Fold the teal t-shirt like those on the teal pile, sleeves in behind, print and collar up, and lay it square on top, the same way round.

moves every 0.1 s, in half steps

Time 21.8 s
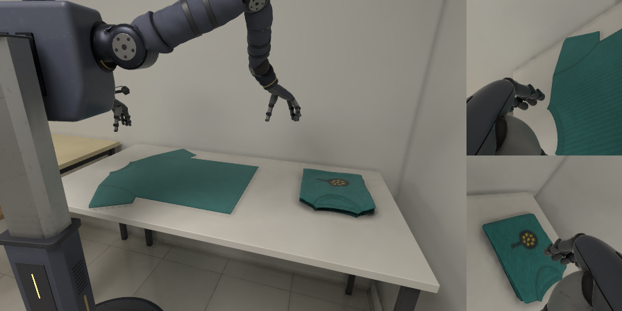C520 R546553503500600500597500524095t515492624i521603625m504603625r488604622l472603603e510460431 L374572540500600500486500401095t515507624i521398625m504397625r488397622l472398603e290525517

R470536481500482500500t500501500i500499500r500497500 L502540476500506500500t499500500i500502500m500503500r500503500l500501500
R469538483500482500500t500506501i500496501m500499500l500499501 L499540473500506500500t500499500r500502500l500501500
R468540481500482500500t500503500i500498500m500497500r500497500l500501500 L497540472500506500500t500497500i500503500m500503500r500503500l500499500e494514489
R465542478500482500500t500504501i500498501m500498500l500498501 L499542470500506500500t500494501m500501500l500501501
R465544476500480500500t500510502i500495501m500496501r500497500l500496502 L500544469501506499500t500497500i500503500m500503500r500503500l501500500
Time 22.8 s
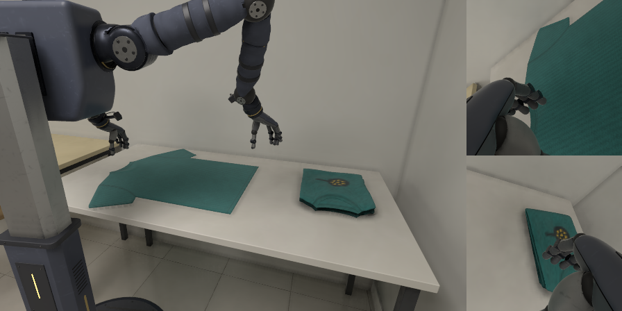C520 R528577492501600500582500557082t515500625i521596626m504597625r488596622l472598606e512467426 L374595523500600500475500403076t515496625i521406626m504404625r488406621l472403606e287536509

R462548476500478500500t500502499i500497499m500495500r500496500l501499501 L498536460500506500500t500497500i500501500r500504500l500504502
R462548476500478500500t500498499i500498499m500496500l500499501 L496536459500506500500t501486500i500507501m500506500
R461550474500478500500t500501500i500499500m500497500r500497500l500496502 L496534459500506500500t500499500i500505500r500503500l500502501
R462548476499478501500t500499500m500497500l500497501 L495532458t500497500i500503500m500502500
R462548476499478501500t500502500i500497500m500496500r500497500l500498501 L495530455t499506499i500498499m500503500r500503500l500503501e503520483
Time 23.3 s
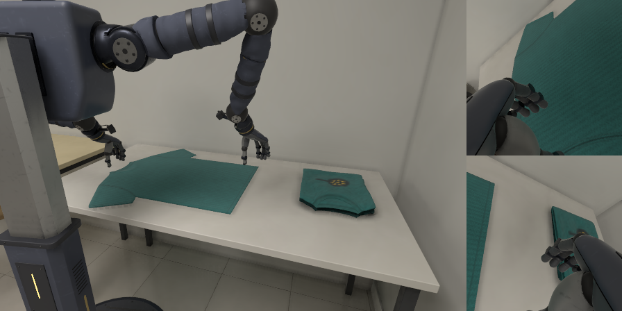C520 R518590485500600500568500573069t515506625i521590626m504591625r488591622l472592608e514475425 L373604512500600500470500405064t515490625i521412626m504411625r488410621l472408608e286542504

R463548477500480500500t500503500m500499500l500498501 L496528453t500501499i500499500m500501500
R463546477500480500500t500502500i500498500m500497500r500497500l500498501 L498528455t500494499i500503500m500502500r500503500l500503501
R463546477500480500500t500504500i500497500m500498500r500497500 L496528453t500499500i500501500l500502500
R465544476500480500500t500511500i500494500m500496500r500496500l500497500 L496524453t500493500i500505500m500504500r500503500l500503500
R466542477500480500500t500501500i500499500m500499500 L495522452t500502500i500502500e504518482
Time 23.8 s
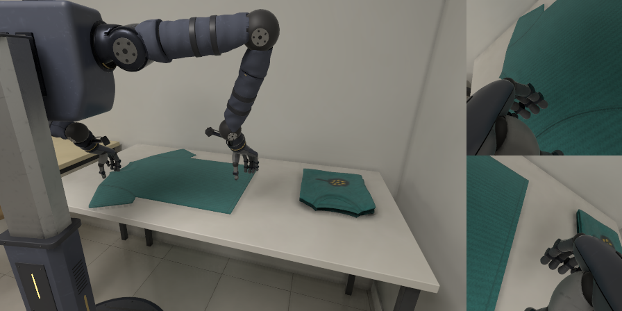C520 R508602479501600500553500585059t515511625i521585625m504586625r488586622l473588610e516484426 L372611500500600500470500405059t515488624i521414626m504414625r488414621l472413609e287549498

R468542478500480500500t500507499i500495500m500496500r500497500l500497500 L495520455t500497500i500501500m500501500r500503500l500502500e506516483
R468540481500482500500t500497500i500499500 L495520458t500493500i500504500m500502500e504518482
R470538481500484500500t500499500i500498500m500496500r500498500l500498500 L495518458t500501500i500503500m500503500r500502500l500502500e504520479
R472536483500484500500 L495514458t500499500i500502500m500502500e504518479
R473532484500486500500m499500500r500498500l500498500 L496512459t500503500i500502500m500503500r500502500l500501500e504516482
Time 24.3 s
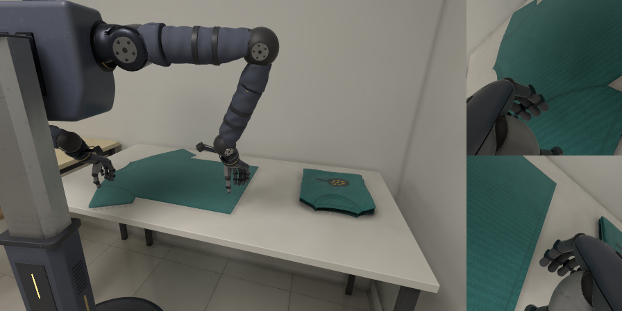C520 R500613474501600500538500592054t515513624i521582625m504582625r488583622l472584609e516493428 L371616488500600500470500405052t515485624i521418626m504418625r488417621l472416609e289553493

R476530484500486500500t500505500i500497500m500499500 L498512463
R480526486500488500500t500499500i500499500m500499500 L497510469t500502500
R489516491t500504500i500498500m500498500 L496506482
R494504497500498500500t500499500i500501500m500499500 L499502493
Rt500499500i500501500
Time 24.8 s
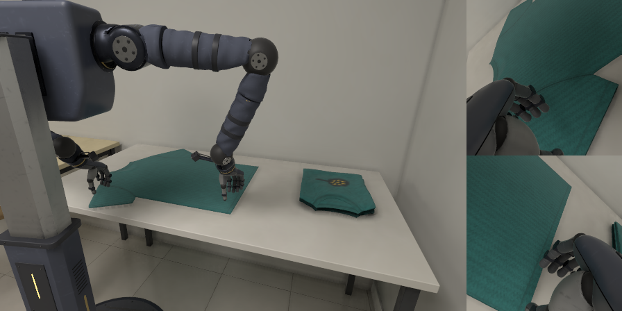C520 R496618471501600500530500595050t515515625i521580625m504580625r488581622l472583609e516498428 L370618481500600500470500405052t515487624i521420626m504420625r488419622l472417609e289556489

hold
R500502500
R500510500 L499508499
R500518500i500499500 L499518499
R500524500501500501500 L497526500
R500528500 L499528499503500500500
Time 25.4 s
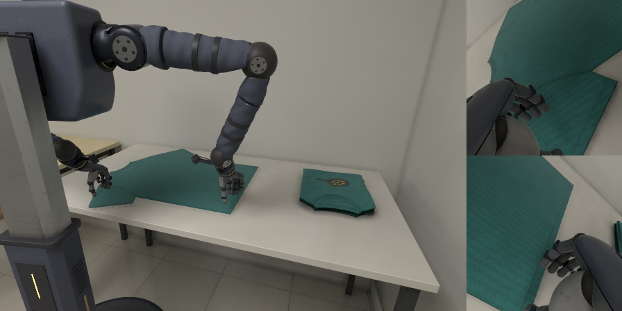C520 R496622471500600500530500595052t515514625i521580625m504580625r488581622l472583609e516501429 L370622481500600500470500405052t515487624i521420626m504420625r488419622l472417609e289557489

R500530500 L499530499e507506496
R500530500 L499530499e507504499
R500526500501500499500 L499526499
R499522501503500500500 L497522497
R499512499 L499512499
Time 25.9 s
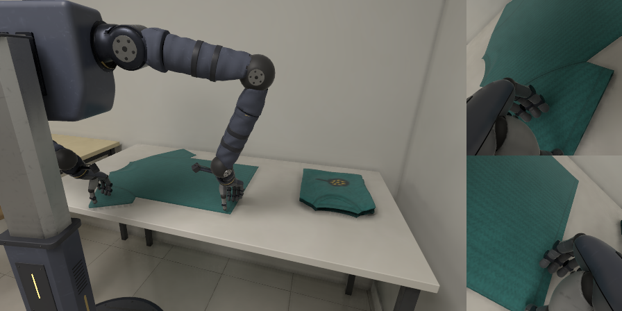C520 R496629471500600501530499595051t515514625i521580625m504580625r488581622l472583609e515508429 L370628481500600501470501405052t515487624i521420626m504420625r488419622l472417609e290558487

hold
R500500500
hold
L500500500
R500502500 L500502500
R500504500 L500504500
R500504500 L500506500
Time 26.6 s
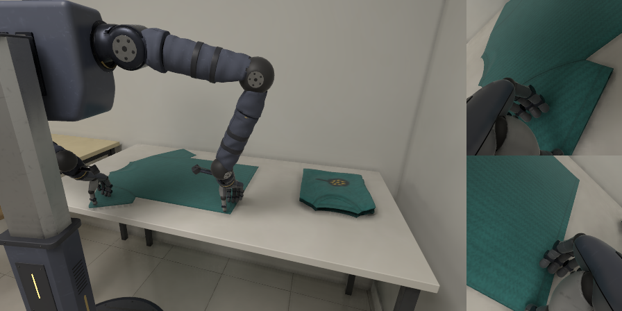C520 R496630471500600502530498595051t515514625i521580625m504580625r488581622l472583609e515509430 L370630481500600501470501405052t515487624i521420626m504420625r488419622l472417609e291558487

R500504500 L500506500
R500504500 L500506500
R500506500 L500506500
R500506500 L500506500
L500506500
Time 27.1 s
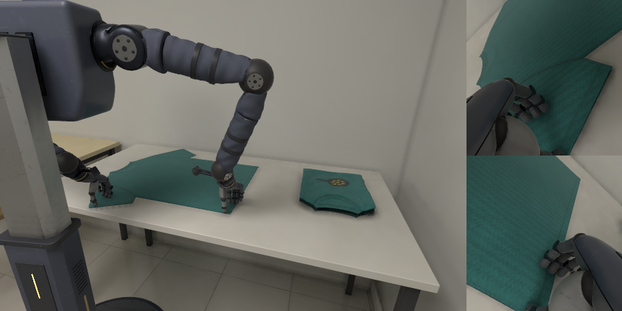C520 R496631472500600502530498595051t515513625i521580625m504580625r488581622l472583609e515511430 L370631481500600501470501405052t515487624i521420626m504420625r488419622l472417609e291559487

R500504500 L500508500
hold
Lt501499500
Ri500501500m500501500
hold
Li501499499
Rr500497500l500497500 Li501500499r500503500l500503500
R499504501t500507499i500496500m500498500r500494500l500494500 L499506501t501493500i500504500m500502500r500507500l500507500
